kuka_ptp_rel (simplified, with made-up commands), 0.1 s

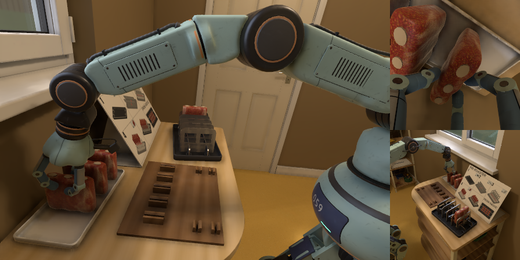R joints -7 61 47 -8 49 -77, 732 64 91, 28 -6 -96, 4 100 -5, 33, tips 0 -32 146, 16 14 143, -16 14 143. Torso joints 277. Base. Camera 445 455 435, -1 -92 -40, -99 -4 10

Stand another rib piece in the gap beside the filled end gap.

PTP_REL {A1 0.01, A2 -1.36, A3 0.52, A4 0.10, A5 0.85, A6 -0.16}
GRIP(18.2)
